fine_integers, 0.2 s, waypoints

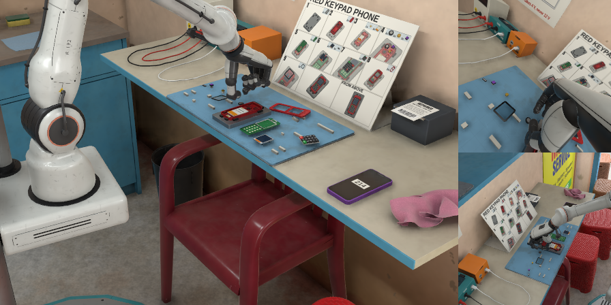R 626 159 31, -3 4 -100, 92 40 -1, 5, tips 24 46 154, 25 85 156, 9 61 104, -14 57 92, -30 55 83. Base. Camera -131 -1332 791, 37 79 -49, 90 -44 -2
62579,15924,3128,-16928,-25936,-282,533,2435,4645,15378,2532,8467,15600,907,6150,10377,-1433,5712,9222,-3044,5550,8323,0,0,0

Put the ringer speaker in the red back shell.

62592,16063,2036,-16927,-25935,-283,452,2435,4745,15478,2532,8667,15700,890,6190,10591,-1370,5750,9343,-2975,5540,8364,-11,-19,-1
